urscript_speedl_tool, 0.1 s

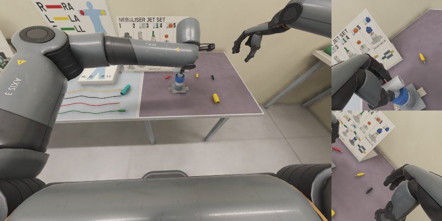R 343 267 492, 1 100 0, -29 0 96, 58, tips 17 10 123, 27 83 125, 6 84 125, -13 40 67. L 79 343 495, 1 100 2, 8 2 -100, 19, tips 16 -27 123, 25 -62 125, 6 -64 124, -13 -42 57. Base. Camera 483, 0 82 57, 100 0 0

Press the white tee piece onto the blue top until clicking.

speedl(in_tool([0.000, 0.000, 0.000, 0.00, 0.00, 0.00]), a=5) # right
rq_move(103) # right
set_thumb([0.000, 0.000, 0.000]) # right
set_index([0.000, 0.000, 0.000]) # right
set_middle([0.000, 0.000, 0.000]) # right
set_ring([0.000, 0.000, 0.000]) # right
speedl(in_tool([0.000, 0.003, -0.008, 0.00, 0.00, 0.00]), a=5) # left
rq_move(243) # left
set_thumb([0.000, 0.000, 0.000]) # left
set_index([0.000, 0.000, 0.000]) # left
set_middle([0.000, 0.000, 0.000]) # left
set_ring([0.000, 0.000, 0.000]) # left
set_base([0.000, 0.000, 0.00])
